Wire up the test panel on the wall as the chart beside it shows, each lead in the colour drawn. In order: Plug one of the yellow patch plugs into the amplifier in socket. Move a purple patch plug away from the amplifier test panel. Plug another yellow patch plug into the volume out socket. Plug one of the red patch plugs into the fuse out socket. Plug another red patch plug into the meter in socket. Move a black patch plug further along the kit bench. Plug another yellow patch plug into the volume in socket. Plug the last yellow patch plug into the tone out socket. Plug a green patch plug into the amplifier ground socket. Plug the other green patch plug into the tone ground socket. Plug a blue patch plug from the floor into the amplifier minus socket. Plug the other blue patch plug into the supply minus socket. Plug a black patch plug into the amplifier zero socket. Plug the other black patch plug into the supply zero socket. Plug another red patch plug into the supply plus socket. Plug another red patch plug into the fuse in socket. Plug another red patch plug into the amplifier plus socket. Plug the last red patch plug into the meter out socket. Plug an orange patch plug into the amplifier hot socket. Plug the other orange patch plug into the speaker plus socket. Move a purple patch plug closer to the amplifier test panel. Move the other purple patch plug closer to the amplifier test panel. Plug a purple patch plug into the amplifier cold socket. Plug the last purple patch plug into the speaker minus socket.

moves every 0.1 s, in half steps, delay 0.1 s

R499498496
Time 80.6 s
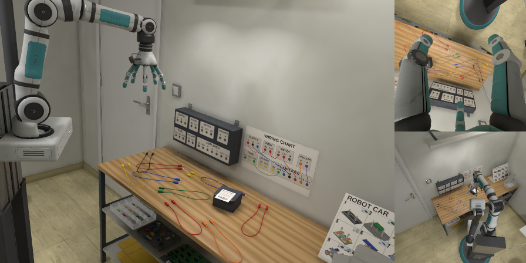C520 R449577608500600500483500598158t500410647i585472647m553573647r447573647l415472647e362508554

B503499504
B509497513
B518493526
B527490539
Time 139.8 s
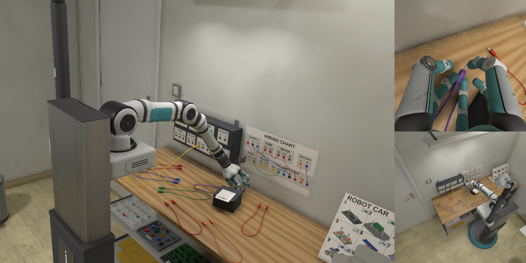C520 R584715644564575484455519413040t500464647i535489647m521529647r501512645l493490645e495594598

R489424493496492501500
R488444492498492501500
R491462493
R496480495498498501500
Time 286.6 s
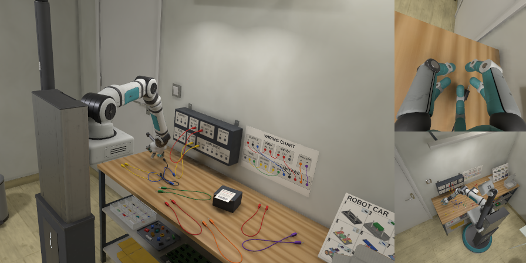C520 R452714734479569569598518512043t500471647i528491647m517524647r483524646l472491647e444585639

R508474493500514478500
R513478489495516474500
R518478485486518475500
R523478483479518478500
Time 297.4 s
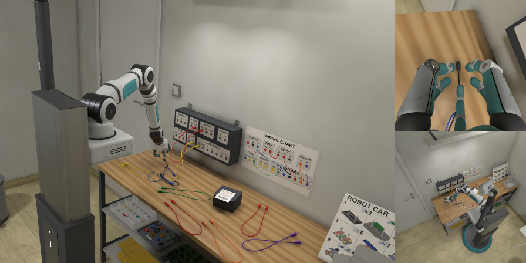C520 R465712727510574566591521464043t500471647i528491647m517524647r483524646l472491647e442576639

R515542546510480498500
R513540536510484498500
R507532523506490500500
R502526510
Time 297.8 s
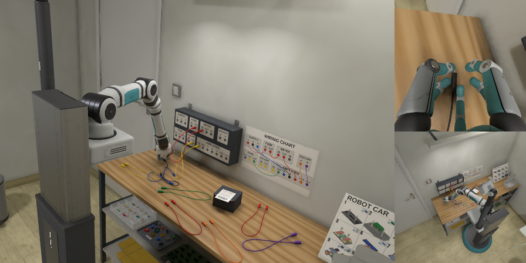C520 R467722735502570571595522476043t500471647i528491647m517524647r483524646l472491647e445592639

R501516504
R500512500502500499500
hold
Rr499500501
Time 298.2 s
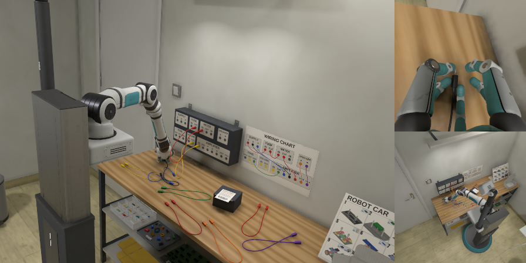C520 R468724736502569572595522477041t500471647i528491647m517524647r485523645l474490646e445595639

Rr498501501
Rr497501502l497501502
Rt500492500i507498500m504506500r506490501l510505501
Rr505490501
Rr504492500l508504500
Rr500496501l501503501
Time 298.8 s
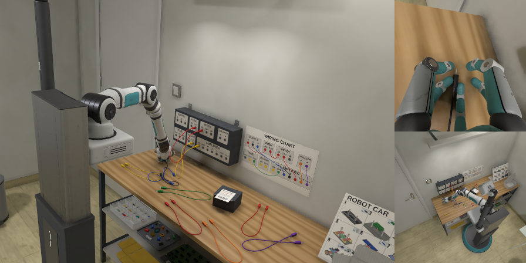C520 R467725736502570572595522477045t500464647i533489647m520528647r489517648l481492648e445596639

Rr498497501l500504501
Rl501504501
Rl503504501
hold
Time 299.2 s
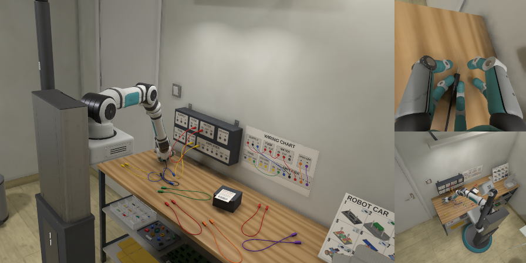C520 R467725736502569572595522477047t500463647i535489647m521529647r489517649l481493649e445596639

hold
hold
hold
Rr510484493l517507491
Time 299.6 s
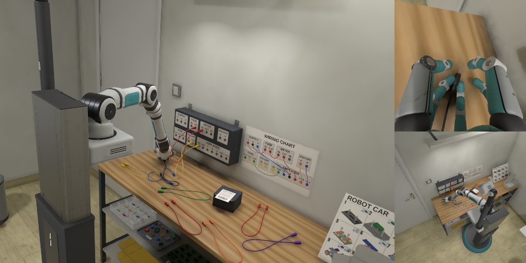C520 R467725736502569572595522477046t500463647i535489647m521529647r489517649l482493650e445596639

Rr511483490l519507489
Rr509484491l516508491
Rr500489495l506511495
hold
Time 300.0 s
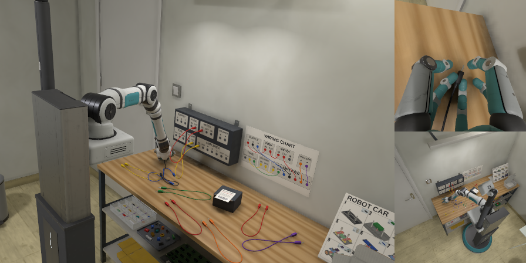C520 R467725736502570572595522477041t500463647i535489647m521529647r499512645l493490646e445596639

Rr497490497
hold
hold
hold
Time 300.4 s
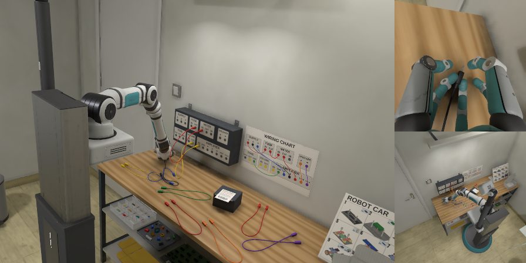C520 R467725736502569572595522477042t500463647i535489647m521529647r498513646l492491646e445596639

R500482494
R499464492498500501500
R498446488496502501500
R494436483497502503500
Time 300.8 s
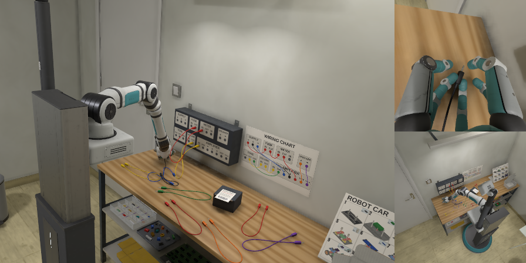C520 R467720735502570571595522476042t500463647i535489647m521529647r498513646l492491646e445588639

R492434479497502503500
R493440477496502501500
R494456479496502501500
R494472483
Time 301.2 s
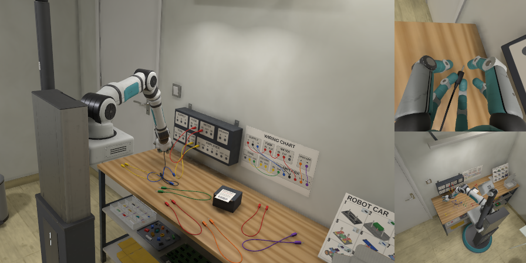C520 R466707731502572569594523474042t500463647i535489647m521529647r498513646l492491646e444574637

R496486491
R499494496
hold
hold
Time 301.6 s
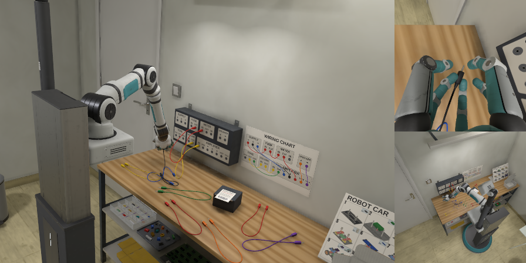C520 R465704730502572569594523473042t500463647i535489647m521529647r498513646l492491646e444572637

R494482485499500503500
R489468472497502503500
R484452459494502502500
R477444445493502503500
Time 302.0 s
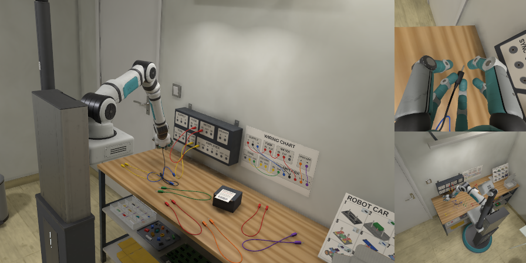C520 R463699725501574567593524472042t500463647i535489647m521529647r498513646l492491646e443564634

R473438435491502505500
R471438428491502505500
R472438425491504504500
R469438424491504504500
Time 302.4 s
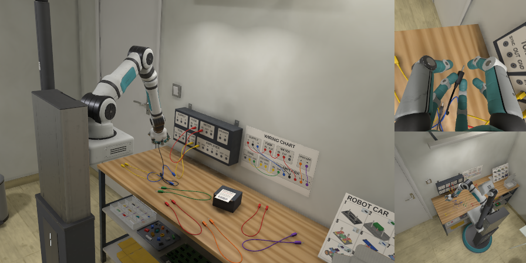C520 R457685709500578562591525468042t500463647i535489647m521529647r498513646l492491646e439546626

R470438426493502505500
R471436428495502504500
R473430433498504501500
R474422442
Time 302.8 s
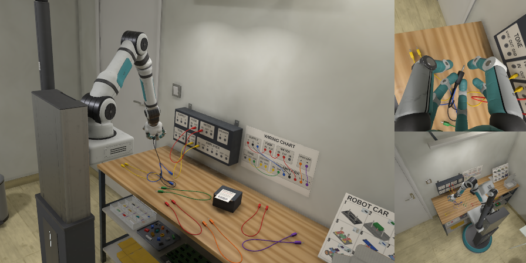C520 R451671694500580560590526465042t500463647i535489647m521529647r498513646l492491646e433530613

R478416453504502499500
R483412461506502500500
R488408475510502498500
R492406486513502495500
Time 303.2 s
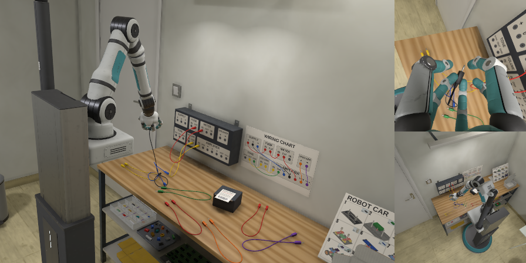C520 R448651686503577564590526465042t500463647i535489647m521529647r498513646l492491646e426517596

R496404495515502494500
R498402501515502494500
R500402506515502494500
R502402510518502496500
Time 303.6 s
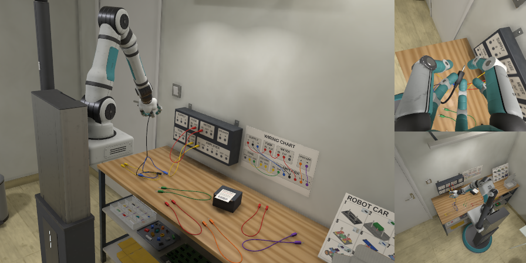C520 R447630686507569572591526466042t500463647i535489647m521529647r498513646l492491646e419509579

R502402512519502495500
R504404511519502495500
R504404511519502495500
R505402513519502495500
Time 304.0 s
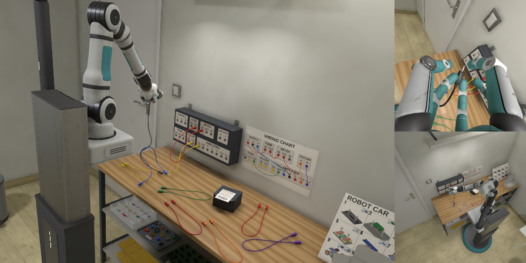C520 R448608690511557581591527469042t500463647i535489647m521529647r498513646l492491646e414507566

R503402514518502496500
R502402512519502495500
R504402511523500498500
R505402513526498501500
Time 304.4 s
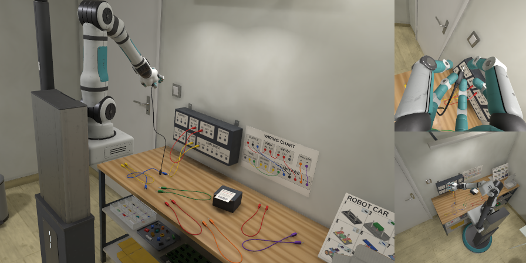C520 R448586693513544589591529472042t500463647i535489647m521529647r498513646l492491646e410506556

R507404512530494501500
R507406512533490502500
R506410511528494500500
R504418511518498497500
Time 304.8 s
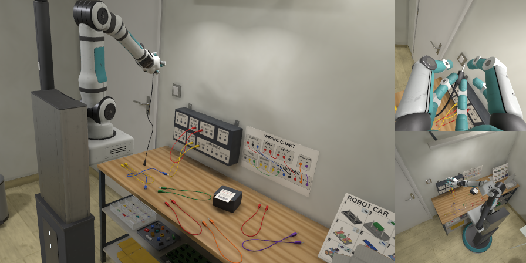C520 R449565697508523597592535484042t500463647i535489647m521529647r498513646l492491646e408507551

R502430510507504495500
R502442506497512493500
R500458500493512494500
R500474496494510496500
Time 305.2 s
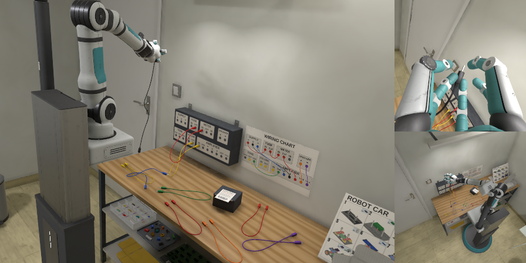C520 R449552699515523596593531479042t500463647i535489647m521529647r498513646l492491646e407507547

R500486496497506497500
hold
hold
hold
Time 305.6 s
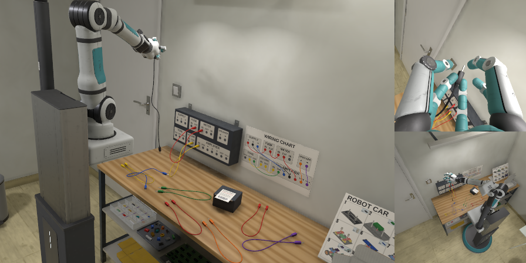C520 R449551699518524596592530476042t500463647i535489647m521529647r498513646l492491646e407507546

hold
hold
hold
hold
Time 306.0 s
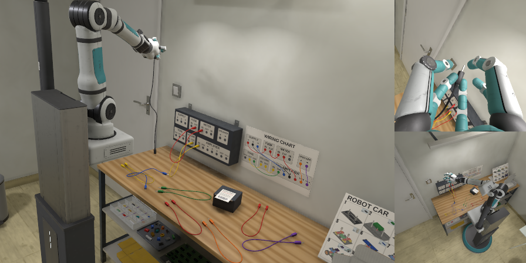C520 R449551699518524596592530476042t500463647i535489647m521529647r498513646l492491646e407507546

hold
hold
hold
hold
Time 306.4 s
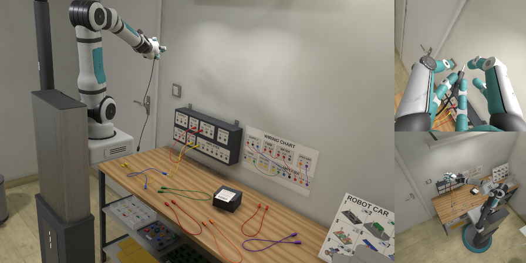C520 R449551699518524596592530476042t500463647i535489647m521529647r498513646l492491646e407507546

hold
hold
hold
hold
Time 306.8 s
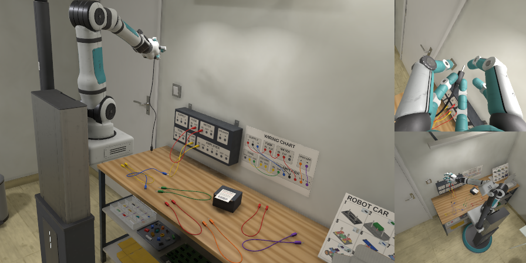C520 R449551699518524596592530476042t500463647i535489647m521529647r498513646l492491646e407507546

hold
hold
hold
hold
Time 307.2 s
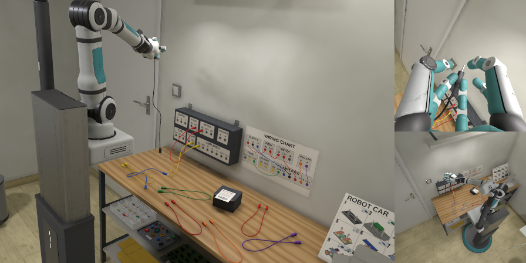C520 R449551699518524596592530476042t500463647i535489647m521529647r498513646l492491646e407507546

hold
hold
hold
hold
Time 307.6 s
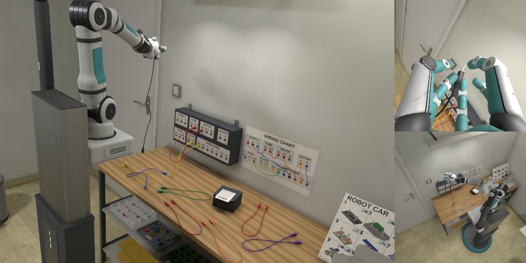C520 R449551699518524596592530476042t500463647i535489647m521529647r498513646l492491646e407507546

hold
hold
hold
hold
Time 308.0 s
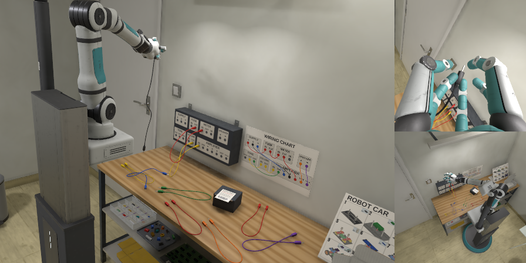C520 R449551699518524596592530476042t500463647i535489647m521529647r498513646l492491646e407507546

hold
hold
hold
hold
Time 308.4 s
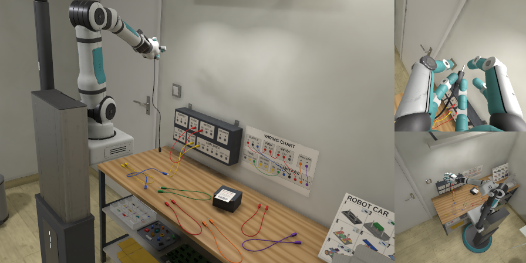C520 R449551699518524596592530476042t500463647i535489647m521529647r498513646l492491646e407507546

hold
hold
hold
hold
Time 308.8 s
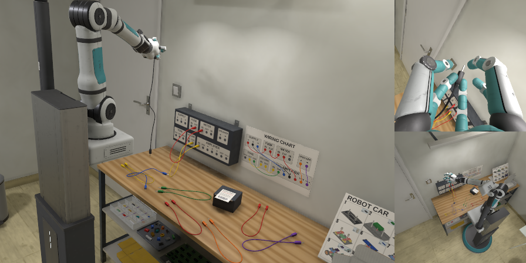C520 R449551699518524596592530476042t500463647i535489647m521529647r498513646l492491646e407507546

hold
hold
hold
hold
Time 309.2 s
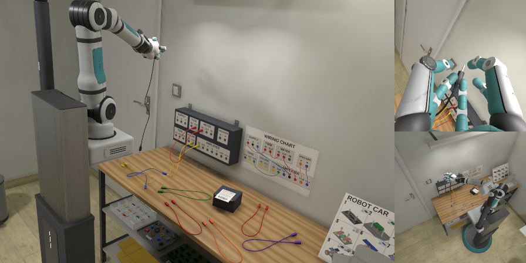C520 R449551699518524596592530476042t500463647i535489647m521529647r498513646l492491646e407507546

hold
hold
hold
hold
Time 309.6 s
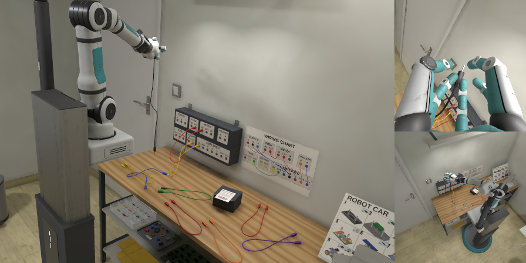C520 R449551699518524596592530476042t500463647i535489647m521529647r498513646l492491646e407507546

hold
hold
hold
hold
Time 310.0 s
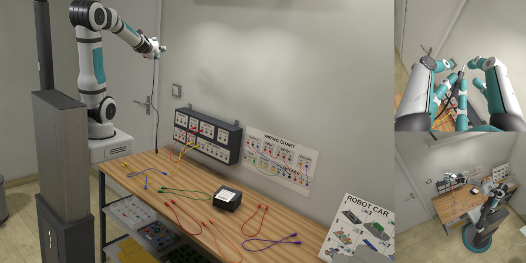C520 R449551699518524596592530476042t500463647i535489647m521529647r498513646l492491646e407507546

hold
hold
hold
hold
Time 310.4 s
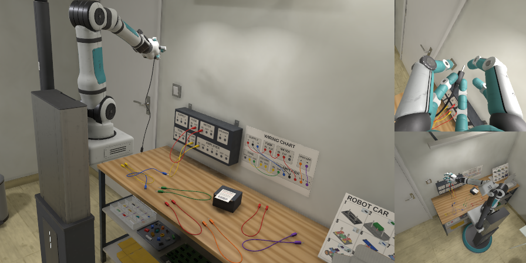C520 R449551699518524596592530476042t500463647i535489647m521529647r498513646l492491646e407507546

hold
hold
hold
hold
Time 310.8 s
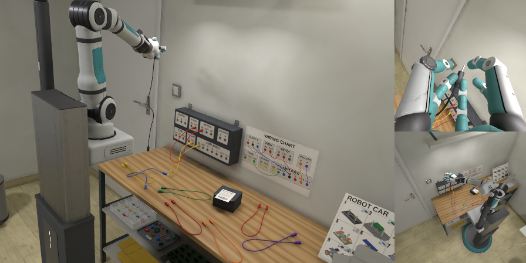C520 R449551699518524596592530476042t500463647i535489647m521529647r498513646l492491646e407507546

hold
hold
hold
hold
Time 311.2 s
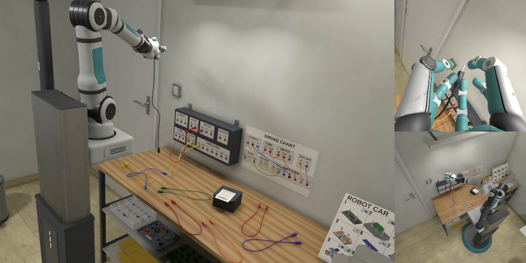C520 R449551699518524596592530476042t500463647i535489647m521529647r498513646l492491646e407507546

hold
hold
hold
hold
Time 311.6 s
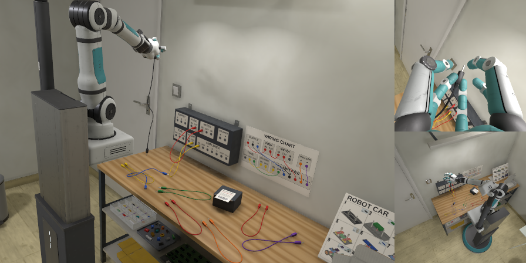C520 R449551699518524596592530476042t500463647i535489647m521529647r498513646l492491646e407507546

hold
hold
hold
hold
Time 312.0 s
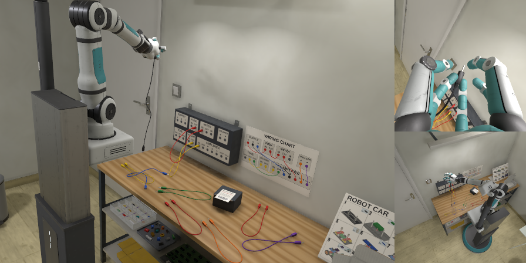C520 R449551699518524596592530476042t500463647i535489647m521529647r498513646l492491646e407507546

hold
hold
hold
hold
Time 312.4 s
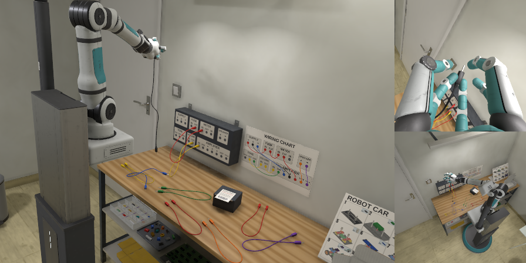C520 R449551699518524596592530476042t500463647i535489647m521529647r498513646l492491646e407507546

hold
hold
hold
hold
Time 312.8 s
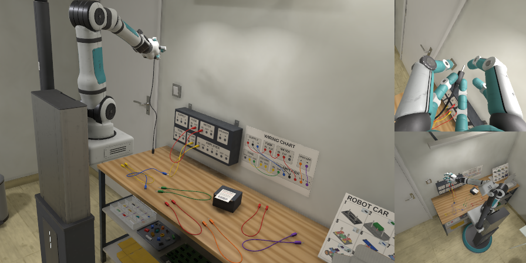C520 R449551699518524596592530476042t500463647i535489647m521529647r498513646l492491646e407507546

hold
hold
hold
hold
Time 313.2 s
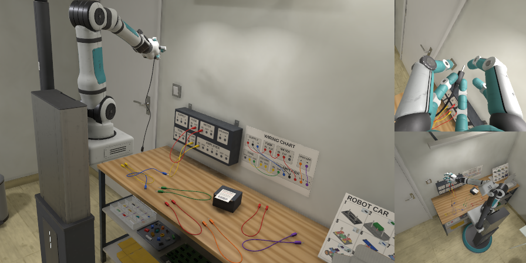C520 R449551699518524596592530476042t500463647i535489647m521529647r498513646l492491646e407507546

hold
hold
hold
hold
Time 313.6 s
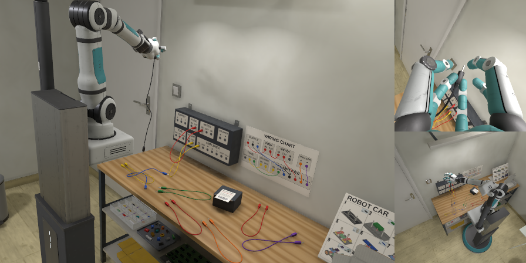C520 R449551699518524596592530476042t500463647i535489647m521529647r498513646l492491646e407507546

hold
hold
hold
hold
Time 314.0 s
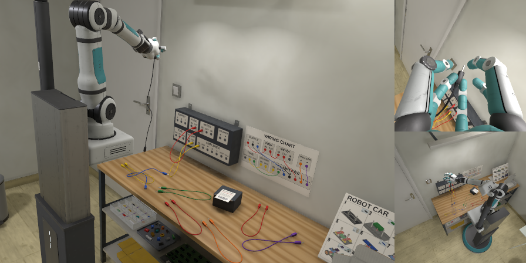C520 R449551699518524596592530476042t500463647i535489647m521529647r498513646l492491646e407507546

hold
hold
hold
hold
